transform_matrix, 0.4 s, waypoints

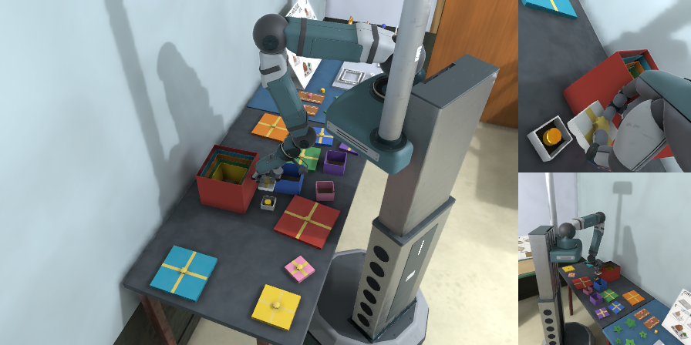R 310 267 102, 13 -4 -99, 58 81 4, 6, tips 18 32 106, 19 61 108, 7 45 63. Base. Camera -521 912 1213, 56 -42 -71, -63 -78 -4
matrix: -0.805 0.579 0.128 0.310 0.580 0.814 -0.038 0.267 -0.127 0.044 -0.991 0.102; gripper: 0.006; thumb: 0.018 0.032 0.106; index: 0.019 0.061 0.108; middle: 0.007 0.045 0.063
base: 0.000 0.000 0.000

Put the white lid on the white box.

matrix: -0.820 0.559 0.128 0.299 0.560 0.828 -0.031 0.273 -0.123 0.046 -0.991 0.044; gripper: 0.000; thumb: 0.017 0.034 0.105; index: 0.019 0.056 0.106
